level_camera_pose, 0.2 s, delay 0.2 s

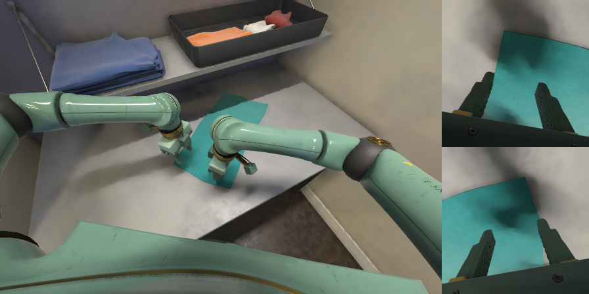R -1 497 240, -10 99 4, -42 0 -91, 56. L -132 495 300, 10 99 -5, 42 1 91, 54. Base. Head 9 56. Camera 564, 0 83 56, 100 0 0
R500624310490599504458500409056 L467624325510599495542501591054 B500500500 E500500

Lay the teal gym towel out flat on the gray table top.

R500633310490599504458500409056 L467633325510599495542500591054
